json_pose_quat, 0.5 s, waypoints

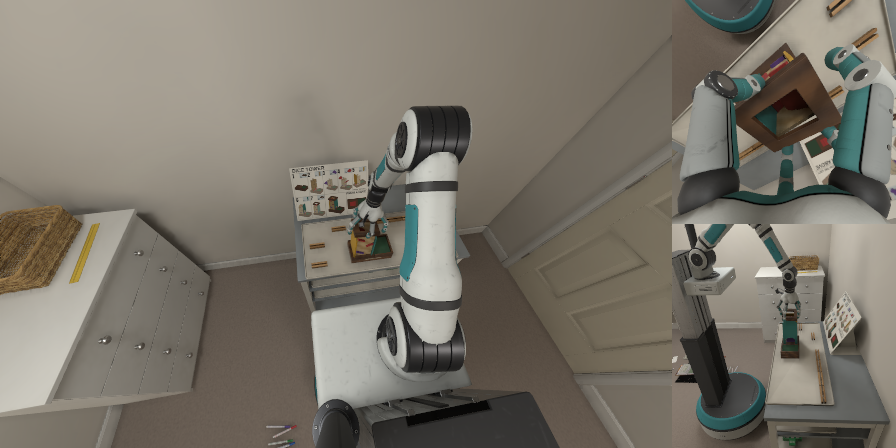R 543 -37 244, -5 10 -99, 100 -1 -5, 95, tips 0 -48 148, 74 -24 146, 31 50 148, -30 51 148, -74 -24 147. Base. Camera 15 176 1050, 57 -9 -82, -15 -99 0
{"arm": {"position": [0.543, -0.037, 0.244], "rotation": [0.052, -0.712, -0.700, -0.017], "gripper": 0.095, "thumb": [0.000, -0.048, 0.148], "index": [0.074, -0.024, 0.146], "middle": [0.031, 0.050, 0.148], "ring": [-0.030, 0.051, 0.148], "little": [-0.074, -0.024, 0.147]}, "base": [0.000, 0.000, 0.000]}

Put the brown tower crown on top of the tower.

{"arm": {"position": [0.543, -0.033, 0.239], "rotation": [0.006, -0.712, -0.702, -0.007], "gripper": 0.081, "thumb": [0.000, -0.022, 0.140], "middle": [0.027, 0.031, 0.146], "ring": [-0.027, 0.035, 0.147]}}
